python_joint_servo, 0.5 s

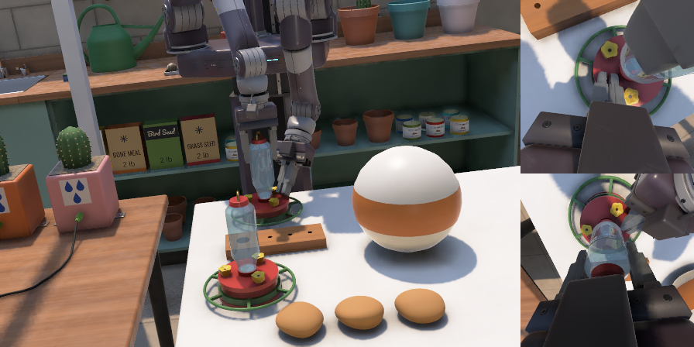R joints -33 52 22 71 -1 34 -163, 459 72 161, 2 0 -100, -29 96 0, 55. L joints -4 60 39 97 -15 -58 -7, 441 117 61, 61 -25 -75, -39 -92 -1, 5. Torso joints 778. Camera 1797 337 616, -92 -19 -34, -16 98 -11
right.servo_j([-0.584, 0.910, 0.388, 1.232, -0.013, 0.590, -2.845])
right.gripper.move(0.055)
left.servo_j([-0.064, 1.055, 0.679, 1.701, -0.255, -1.006, -0.120])
left.gripper.move(0.005)
torso.move(0.778)

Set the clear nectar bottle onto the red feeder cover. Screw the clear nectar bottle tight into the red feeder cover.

right.servo_j([-0.584, 0.919, 0.391, 1.220, -0.020, 0.595, -2.194])
right.gripper.move(0.049)
left.servo_j([-0.065, 1.059, 0.677, 1.698, -0.255, -0.996, -0.119])
left.gripper.move(0.007)
